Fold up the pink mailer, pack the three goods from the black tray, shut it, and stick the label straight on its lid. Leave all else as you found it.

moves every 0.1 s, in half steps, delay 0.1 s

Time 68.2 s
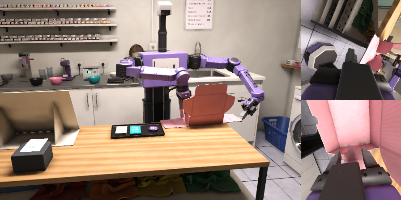C517 R549615576512599512522509403065e461555590 L641640598435564459446423466000e656563690

R503526490496502500500
R503526490489502499487e499514497
R503530490483502497500e493516500 Le500502504
R502528492479502497482
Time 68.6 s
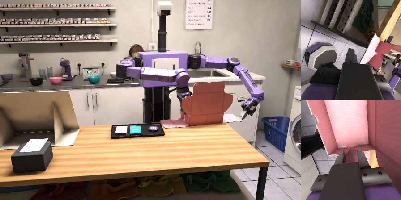C517 R550617575513599508521505402038e461556590 L640640598435564459445423467000e656563690

R501528494
hold
hold
L502502497502500501500
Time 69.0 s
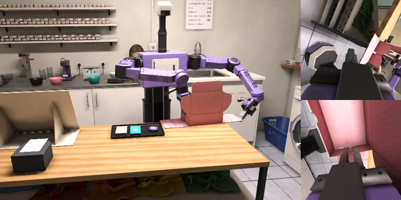C517 R550618574515599500520496402019e460557590 L640640598435564459445423467000e656564690

hold
hold
hold
L473506503
L450504506
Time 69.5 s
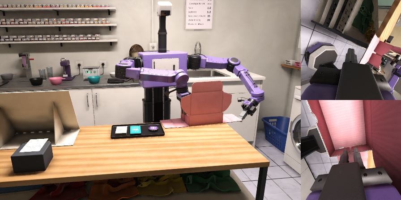C517 R550618574515599500520497402019e460557590 L641640598435564460445423466000e656564690

L438482504
L444452498
L454424492
L462408490
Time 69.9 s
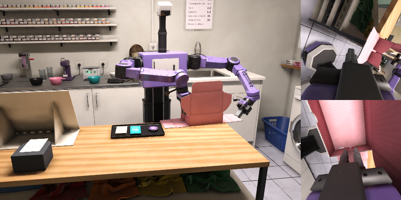C517 R550618574515599500520497402019e460557590 L632638599435564460445423466000e656562693

L460400489
L456398489499504502500
L450406487497516505500
L442416485495532509510
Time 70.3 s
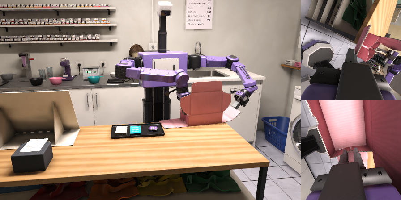C517 R550618574515599500521497402021e460557590 L626622598435564460445423466000e656560699

L432432482496540511508
L424448480496542511510
L418468478497538510500
L417490480499530506533
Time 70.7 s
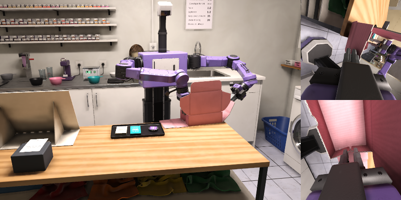C517 R550619574515599500520497402019e460557590 L616610595425560471444420479008e657558693

L420512479503522495500
L428526482506514481517
L442528485508506466500
L458524490509502457508e496496467
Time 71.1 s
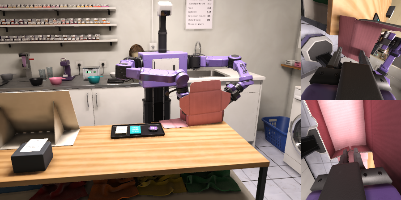C517 R550618574515599500521497402019e460557590 L603610592422561483441421487058e656557682

L472520493509500452500
L480520495508500449500
L481524494509500448500
L481530494509500448495
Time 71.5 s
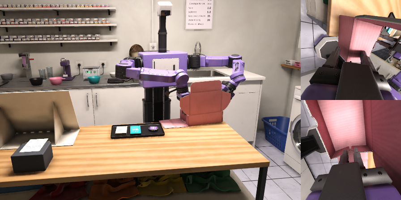C517 R550618574515599500521496402020e460557590 L597613591440579487423439484065e655555677

L485542494511500449500
L496554495510500450494e476486438
L504552498512500451500
L510544499512500451489
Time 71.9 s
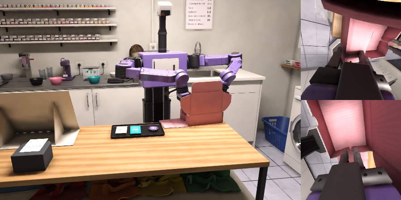C517 R550618574515599500521496402020e460557590 L594619591465593492409464481055e652551668

L514530499510500450500
L516518500509500448494
L518512501508500449500
L518508501508500454500e459472447
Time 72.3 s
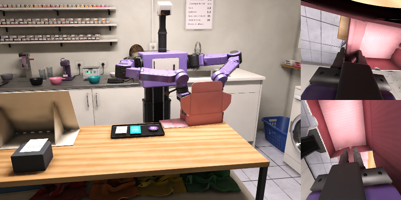C517 R550618574515599500521497402020e460557590 L596624591492600498402492480039e647547658

L518508501507500467500e473484466
L518510501504500481492
R498516499 L518510501
L516506500501500498486
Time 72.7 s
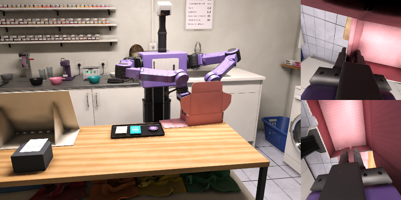C517 R550618574515599500521497402020e460557590 L598625592513599502403513480031e642543651

L513506498
L505504499502500501494
L505504499500500500495
R498514499
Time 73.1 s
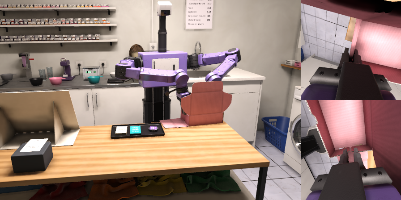C517 R550618574515599500521497402020e460557590 L600626592513599502403513479016e642544652

R498498499
R494482499500504500500
R465464505502524492500e450484506
R434456511505548482500e401484517 L503504499
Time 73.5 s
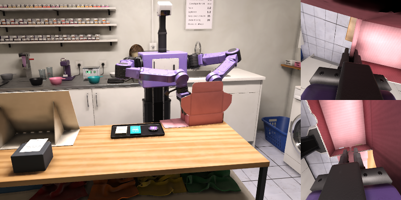C517 R550618574515599500520497402020e460556590 L600626592512599502403512479015e643544653

R415466516514576471500e360498531
R414484518522596462479e352506545
R421502522530606455500e354520557
R425510522536606454500e360522572
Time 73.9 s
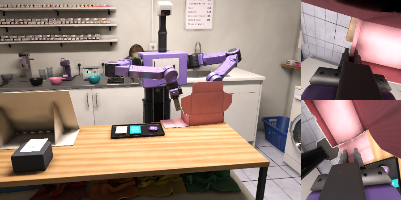C517 R538612576528596498485502401015e441555594 L601626592512599502403512479015e643544653

R424516524543604453500e365530586
R420522523548600452500
R414536525556596451500
R407552525561592450500
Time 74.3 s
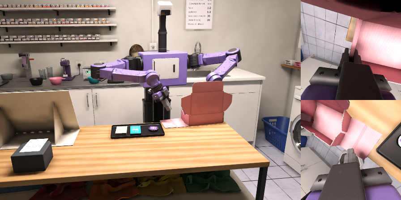C517 R526614579551586494436533430000e418559607 L601626592512599502403512479015e643543653

R403566521567588448500
R406578515567582451500
R432594498552562461500
R465602485533540475500
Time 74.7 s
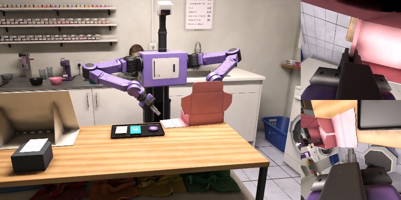C517 R510624583570571492429569486000e401562627 L601626592512599502403512479015e643543653

R490580481516520488500
hold
R500514496
hold
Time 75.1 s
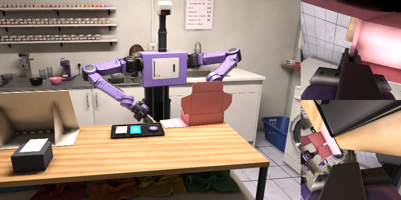C517 R506637581576564489437577509000e401565628 L601626592512599502403512480015e643543653

hold
hold
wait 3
R502498501
hold
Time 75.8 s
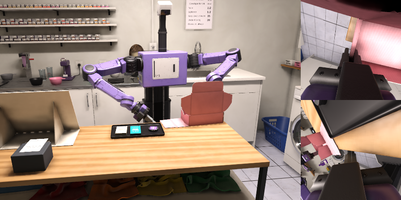C517 R506637581576564489436577509000e401565628 L601626592512599502403512479015e643543653

hold
R500500500
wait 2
R501508503500506500500 L504504493502506497500
R502514504500510500500 L505504487502512497500
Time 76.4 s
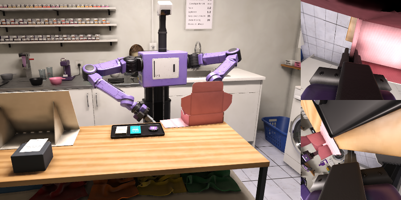C517 R506637581576564489436577509000e401564628 L601626592512599502403512479015e643543653

R501518505500516500500 L506504481502516497500
R502518504500516500500 L507504479502516497500e493508489
R502512504500512500500 L506504485502512497500e497512494
Le495508493
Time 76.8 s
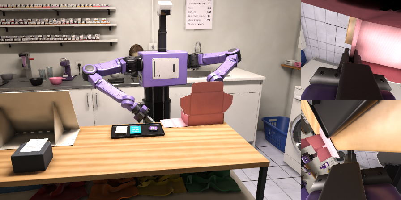C517 R506640582575564484437577514000e401565628 L601626589512599502402512486015e642544652

hold
hold
hold
R527496502
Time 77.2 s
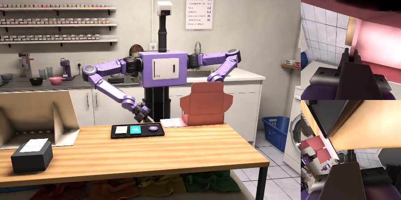C517 R506640582574564482438577516000e401565629 L602626588512599501401512488015e642545651

R550488506500498500500
R563468506
R556446507
R545426505
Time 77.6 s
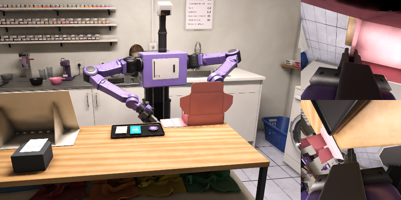C517 R513638583575564482438577515000e403566625 L602626588512599501401512488015e642545651

R536414505
R536408505e504486493
R537406503500496500500e506488490
R546412504499484495500
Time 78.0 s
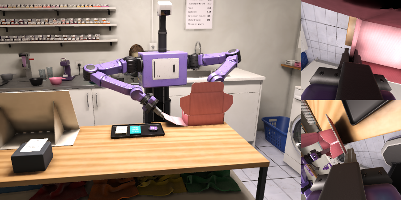C517 R520624584574564482437577515000e404564623 L602626588512599501401512488015e642545651

R557418505499468490510
R569432508498460487508
R577444507499458486510
R583468508500462488500
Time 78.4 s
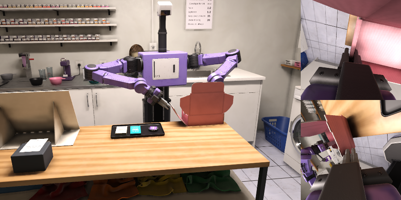C517 R529611585579561494439579504005e407562618 L602626588512599501401512489015e642545651

R584488507500470493533
R581510507499480506500e574510434
R576522509498488520517
R561526507496494535500
